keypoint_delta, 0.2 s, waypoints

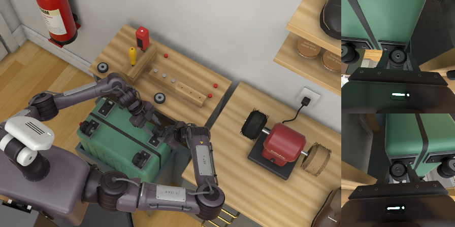R 23 1624 633, -52 79 33, -53 0 -85, 49. L -19 1623 660, 53 78 -33, 53 0 85, 49. Base. Camera 2448, 3 91 41, 100 -3 0

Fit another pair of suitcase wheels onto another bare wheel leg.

R498500501496501491506501508 L502500500494500491504500508 B500500500
